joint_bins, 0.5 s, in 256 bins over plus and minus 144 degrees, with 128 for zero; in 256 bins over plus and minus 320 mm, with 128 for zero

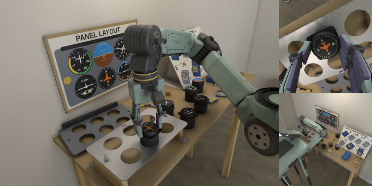R joints 29 115 -60 116 -53 103 -56, 499 215 128, 0 0 -100, 44 90 0, 53. Torso joints 565. Base. Camera 198 537 459, 64 -63 -45, -72 -68 -7

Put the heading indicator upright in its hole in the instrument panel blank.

128 126 126 131 126 126 129 93 128 128 128 128
